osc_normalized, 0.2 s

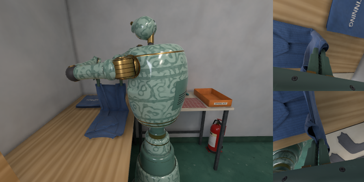R 379 -45 1079, 17 -22 -96, 58 -76 28, 5. L 542 70 1077, 25 -15 -96, 59 -76 27, 3. Base. Camera -407 690 1357, 61 -73 -31, -77 -63 -4

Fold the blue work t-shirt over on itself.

[0.000, 0.000, 0.000, 0.000, 0.000, 0.000, 0.88, 0.000, 0.000, 0.000, 0.000, 0.000, 0.000, 1.00, -0.147, 0.196, 0.001]
